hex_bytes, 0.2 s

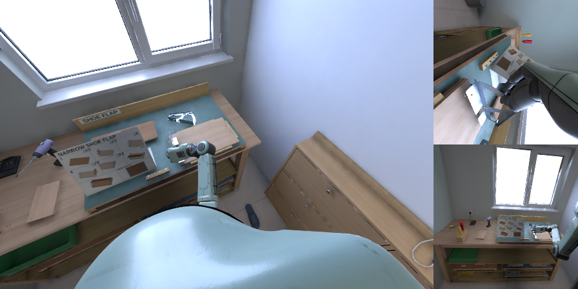R -239 767 519, -39 59 71, -87 2 -49, 0, tips 19 50 147, 28 65 149, 7 64 150, -13 52 68. Base. Head -26 54. Camera 933, 0 80 59, 100 0 0

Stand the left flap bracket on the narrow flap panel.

8258078237A18287B7FFF800800800800800800800800800800800800800800800800800
